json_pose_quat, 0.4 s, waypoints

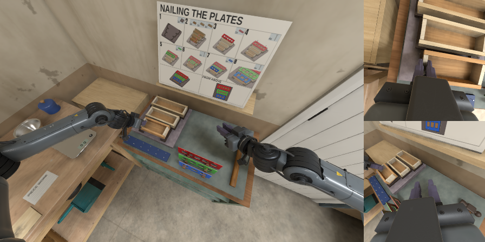R 523 -132 238, 72 48 -50, 55 -83 0, 22. L 582 295 91, 48 -18 -86, -29 -96 4, 10. Base. Head 8 58. Camera 228 9 728, 53 7 -85, 14 -99 0
{"right": {"position": [0.523, -0.132, 0.238], "rotation": [0.144, -0.829, -0.251, -0.479], "gripper": 0.022}, "left": {"position": [0.582, 0.295, 0.091], "rotation": [0.060, 0.954, -0.134, 0.261], "gripper": 0.010}, "base": [0.000, 0.000, 0.000], "head": [0.139, 1.011]}

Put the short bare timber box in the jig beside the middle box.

{"right": {"position": [0.523, -0.132, 0.237]}, "left": {"position": [0.580, 0.296, 0.090], "rotation": [0.039, 0.954, -0.140, 0.262], "gripper": 0.000}}
